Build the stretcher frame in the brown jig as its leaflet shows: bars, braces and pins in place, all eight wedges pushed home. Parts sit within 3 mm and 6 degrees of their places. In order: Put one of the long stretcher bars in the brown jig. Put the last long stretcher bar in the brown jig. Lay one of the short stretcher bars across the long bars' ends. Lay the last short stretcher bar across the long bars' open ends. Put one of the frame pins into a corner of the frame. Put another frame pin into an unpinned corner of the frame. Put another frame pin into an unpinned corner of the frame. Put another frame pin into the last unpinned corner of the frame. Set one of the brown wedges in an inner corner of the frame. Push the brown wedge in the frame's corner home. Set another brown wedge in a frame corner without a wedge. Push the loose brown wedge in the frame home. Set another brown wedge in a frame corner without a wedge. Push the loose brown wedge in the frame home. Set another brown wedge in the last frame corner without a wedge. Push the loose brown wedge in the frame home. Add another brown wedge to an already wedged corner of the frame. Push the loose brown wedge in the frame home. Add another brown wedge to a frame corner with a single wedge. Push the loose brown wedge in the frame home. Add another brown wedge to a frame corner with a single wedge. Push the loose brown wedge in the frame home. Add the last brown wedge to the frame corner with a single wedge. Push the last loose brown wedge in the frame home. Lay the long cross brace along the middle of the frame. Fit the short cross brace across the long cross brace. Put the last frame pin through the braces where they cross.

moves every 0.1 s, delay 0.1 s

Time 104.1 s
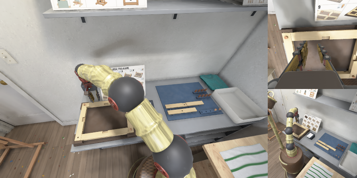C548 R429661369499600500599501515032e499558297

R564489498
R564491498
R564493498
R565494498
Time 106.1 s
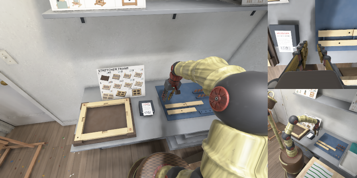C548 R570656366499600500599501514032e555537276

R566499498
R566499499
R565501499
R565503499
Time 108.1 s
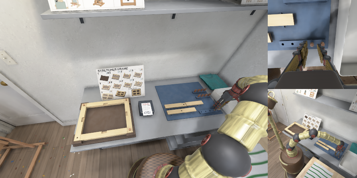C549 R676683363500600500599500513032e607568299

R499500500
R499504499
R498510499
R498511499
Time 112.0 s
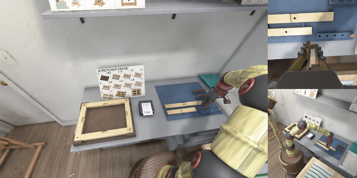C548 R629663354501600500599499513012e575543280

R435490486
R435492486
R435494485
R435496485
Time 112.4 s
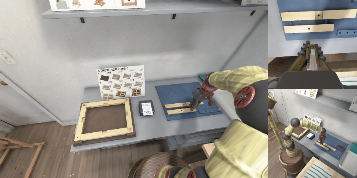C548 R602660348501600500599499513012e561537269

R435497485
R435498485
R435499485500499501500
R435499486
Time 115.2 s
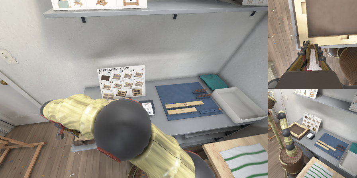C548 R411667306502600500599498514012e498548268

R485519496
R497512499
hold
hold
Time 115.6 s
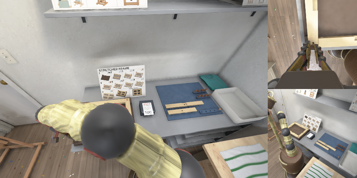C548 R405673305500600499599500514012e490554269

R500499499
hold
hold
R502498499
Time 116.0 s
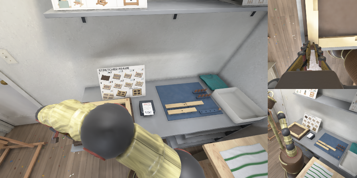C548 R404673305500600499599500514012e490554270

hold
hold
hold
R503502500500499502500
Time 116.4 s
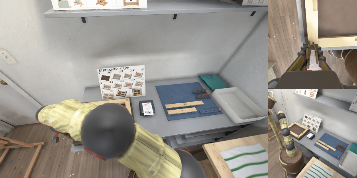C548 R404673305500600499599500514012e490554270

R506505501500499504500
R505506500
R502505499
R501507498
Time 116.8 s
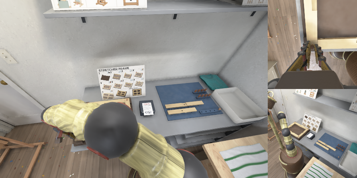C548 R405676305497600499599504515012e491553270

R501508498
R501508499500500501500
R501507499
R502504499
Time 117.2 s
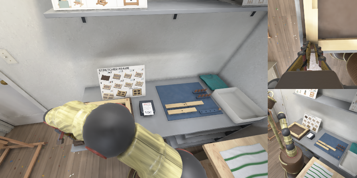C548 R406681305496600499599504515012e490555270

hold
hold
R501500499500500500511
hold
hold
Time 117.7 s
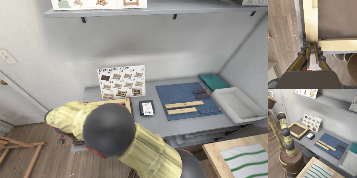C548 R406681305496600499599504515013e490555271

hold
hold
hold
R502491499
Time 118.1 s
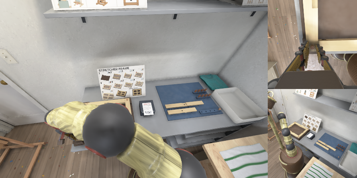C548 R406681305496600499599504515023e490555271

R501477499
R508467502499503500500
R521467505498506500500
R537474510495510500500
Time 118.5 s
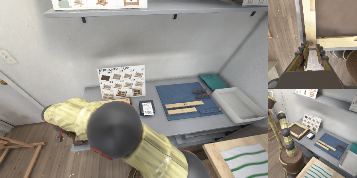C548 R408672306496600498599504512023e494552270

R550479515493514501500
R557483517493517502500
R560484517493519502500
R560485517492520502500
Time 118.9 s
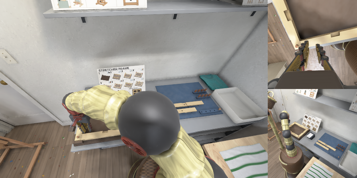C548 R429664312492599490599507489023e509544269

R560486517492520502500
R560488518493521502500
R560489518493523502500
R561491517493524503500
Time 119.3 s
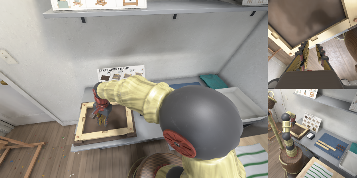C548 R455659320482597483590509458023e526538267

R561492518494524504500
R561494518495525504500
R561496519494527504500
R561498519494527504500
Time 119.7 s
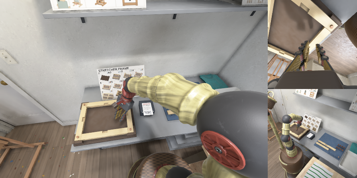C548 R484656330466593483564510423023e542535261

R561499519495527504500
R562499518496528505500
R562499519497528506500
R562499519497528506500
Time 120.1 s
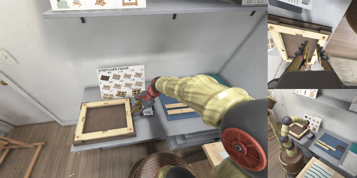C548 R510656338452587494526508404023e548534258

R561499520497528505500
R561499520498527505500
R562500519499526506500
R562500519500525506500
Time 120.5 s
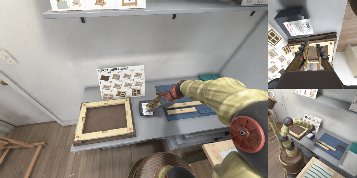C548 R536655347444582512485505401023e553535259

R562499520501525506500
R562499520502524506500
R562499520502522506500
R562499520502521505500
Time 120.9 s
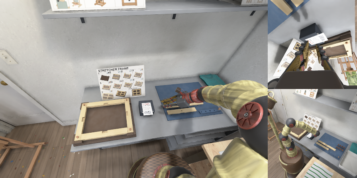C548 R559655354443576531455503411023e558536262

R562500520503521505500
R562500520504520505500
R562499520505518504500
R562499520505517504500
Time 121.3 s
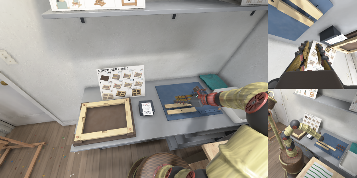C548 R589655364449568553429502430023e571540269

R562500519505517504500
R562502519505516503500
R561504520506515503500
R561507520506514503500
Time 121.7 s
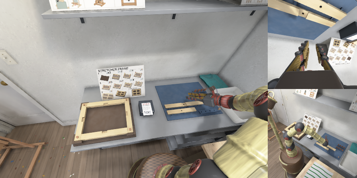C548 R615656373458560568415501447023e584546275

R561509519506513503500
R560511519506513503500
R559514519506513502500
R558517518506512502500
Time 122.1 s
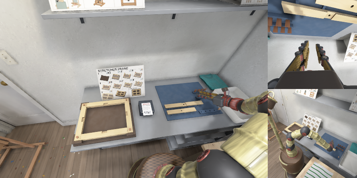C548 R641662381469552579407500463023e599557281

R558519518507511502500
R557522518507510501500
R556524517507510501500
R552525516507510500500
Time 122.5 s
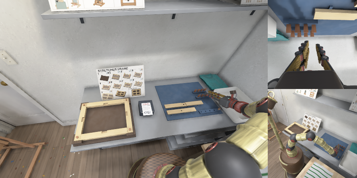C548 R666671389478544587403499476023e615572286

R547526515506509500500
R534525510505507500500
R517524505
R504517501
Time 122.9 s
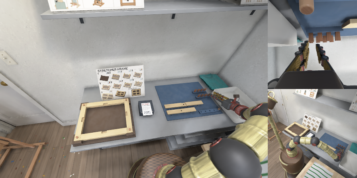C548 R681683393485538591401499484023e624586290

R499507500
hold
hold
hold
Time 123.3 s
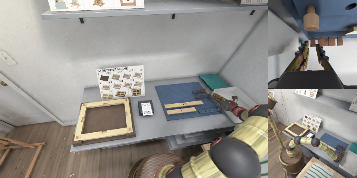C548 R681685394486537592401500485023e625588290

hold
hold
R498498499
hold
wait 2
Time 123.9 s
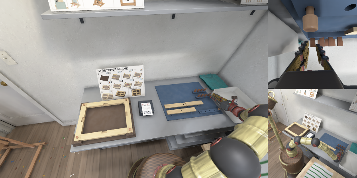C548 R681685394486538592401500485023e625588290

R498500504
R497502509
R496503510
R497503508500501500500
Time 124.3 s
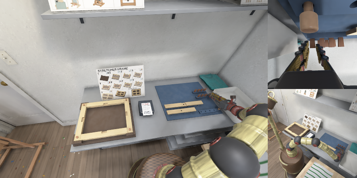C548 R680686397486538592401500485023e624589292

R498501504
hold
hold
hold
hold
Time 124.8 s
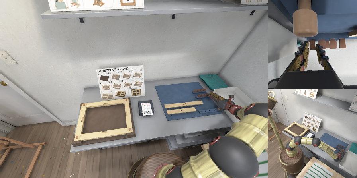C548 R680687398487538592401500486023e624590293

R499498499500500500477
hold
hold
hold
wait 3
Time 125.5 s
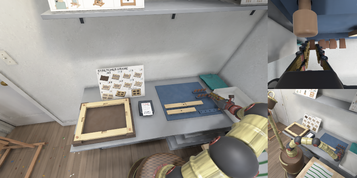C548 R680687398487538592401500486019e624590293

hold
hold
hold
R499483499
R499468499
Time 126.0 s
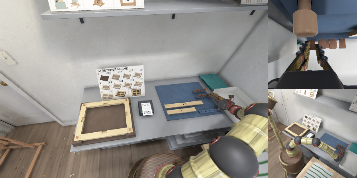C548 R680687398487538592401500486019e624590293

R497460499499499499500
R491461498499498499500
R478464496496495498500
R464468493493492496500
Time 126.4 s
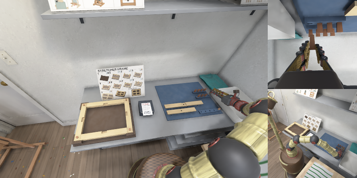C548 R677671398486539591401501484019e620580291

R450473491490488493500
R441477489489486491500
R437481488489484489500
R436484487489483489500
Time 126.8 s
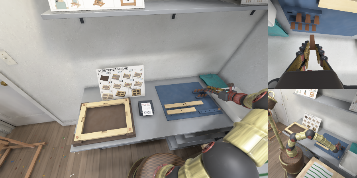C548 R652660393476556580407510465019e602560286

R436487487489482488500
R436490487489481488500
R435493487489481487500
R434496487490480487500
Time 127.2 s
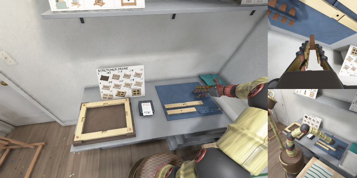C548 R628656389470570565420518443019e589551283

R434498487491479487500
R435499487492478486500
R434498487493477486500e467491493
R434498487494476485500
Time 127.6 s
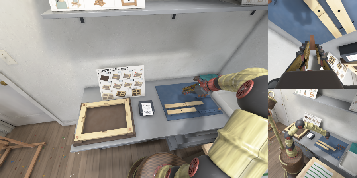C548 R600656383470584546446524420019e574543279

R434499487495475485500
R435498488496474485500
R435499488497474485500
R436499488499473485500
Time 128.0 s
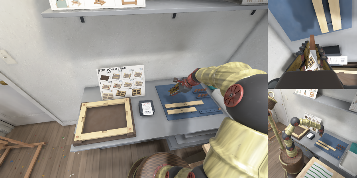C548 R572655378477593530485527405019e560538274

R436498488500472485500
R436498488501472486500
R436499488502471487500
R437499488503470487500
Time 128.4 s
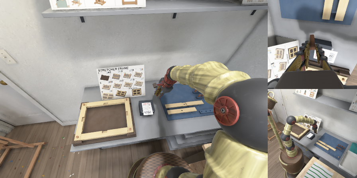C548 R541655373491597523537525410019e548535267

R437502488504470487500
R437505488504470488500
R438510488504471489500
R439514489503471490500
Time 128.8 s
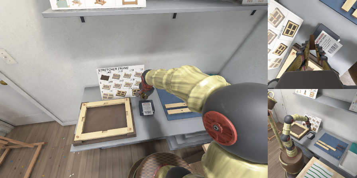C548 R517657369500596526572519434019e543535266

R440519489503472490500
R441522489504472491500
R443526489504473491500
R446529489504475492500
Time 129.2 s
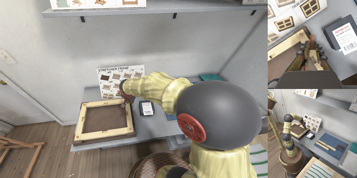C548 R488667364504594533597505475019e531539272

R458532491503481494500
R472533494502487497500
R488530497501493499500
R498524499
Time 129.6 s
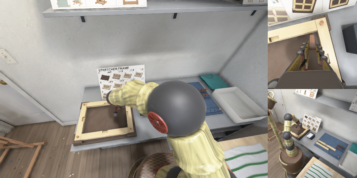C548 R475680362504593537600498495019e523544276

R502514499
hold
hold
hold
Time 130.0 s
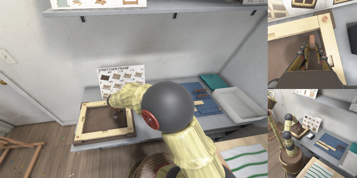C548 R474685361503593537600498496019e520547279

hold
hold
R502498499
R503498499
hold
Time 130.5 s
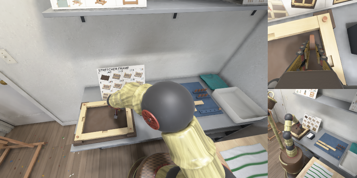C548 R474685361503593537600498496019e520547279

hold
hold
R501499501
R502499503500499500500
R503499504501499501500
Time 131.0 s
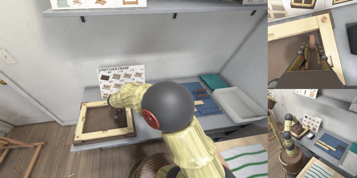C548 R475686362503593537600498496019e520547280

R503499504501499501500
R503500504
R501500505
R501500505
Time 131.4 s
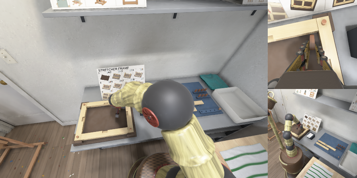C548 R475686365502593538600499497019e520548281

R501499504
R501499504
R501499505
R501498505
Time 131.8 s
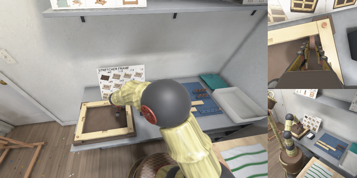C548 R475687367502593538600499497019e520548282

R501498504
hold
hold
hold
R501498499
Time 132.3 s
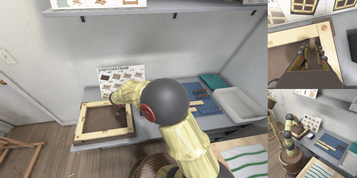C548 R476686368502593538600499497019e519548283

R501498499500499500510
R501498499500499500507
hold
hold
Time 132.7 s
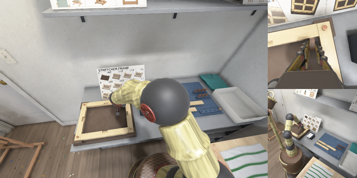C548 R476686368502593538600499498019e519548283

hold
hold
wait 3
R500499494499500501500
R499499488496499501500
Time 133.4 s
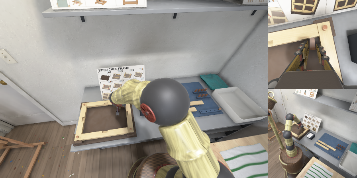C548 R476686368502593538600499498026e520548283

R500499487491498500500
R501499490484496499500
R500500494481494500500
R498500496482494500500
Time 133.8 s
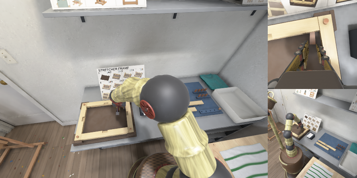C548 R475687364501598522600499503026e519547288

R495500496485493500500
R491500498488492500500
R492499503493494500500
R497499507
